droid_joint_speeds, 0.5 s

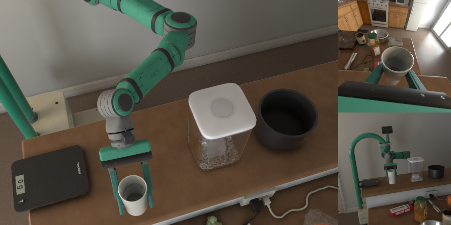R joints 55 94 79 84 125 66 -51, 0 -865 105, -5 -78 -63, -100 7 0, 67. Camera -7 -1183 1011, 16 53 -83, 96 -29 0

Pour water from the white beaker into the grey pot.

[-0.04, 0.17, -0.11, -0.31, -0.17, 0.07, 0.18, 0.56]
